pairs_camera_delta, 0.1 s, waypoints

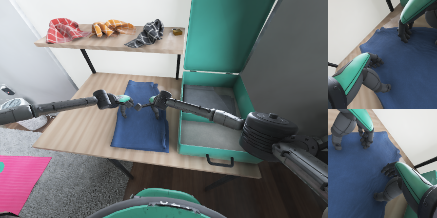R -50 15 706, 0 63 78, -32 -74 60, 70, tips 15 4 124, 21 89 125, 4 89 125, -12 90 122, -28 91 109. L -203 8 714, 3 63 78, -25 76 -60, 70, tips 15 -4 124, 21 -89 126, 4 -88 125, -13 -89 122, -27 -90 109. Base. Head 7 46. Camera 575, -1 -63 -78

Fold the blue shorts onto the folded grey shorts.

R: position x=+0 y=+4 z=+4 rotation rx=-0.4 ry=+0.1 rz=+0.0 grip=-7 thumb thumb_x=+0 thumb_y=+7 thumb_z=+0 index index_x=+0 index_y=-4 index_z=+0 middle middle_x=+1 middle_y=-2 middle_z=+0 ring ring_x=+0 ring_y=-6 ring_z=+0 little little_x=+0 little_y=-5 little_z=+1 | L: position x=+0 y=+5 z=+3 rotation rx=-0.6 ry=+0.0 rz=+0.3 grip=-7 thumb thumb_x=+1 thumb_y=-7 thumb_z=+0 index index_x=+0 index_y=+2 index_z=+0 middle middle_x=+0 middle_y=+2 middle_z=+0 ring ring_x=+0 ring_y=+5 ring_z=+0 little little_x=+0 little_y=+4 little_z=+0 | base forward=+0 left=+0 turn_left=+0.0 | head pan=-0.1 tilt=+0.0
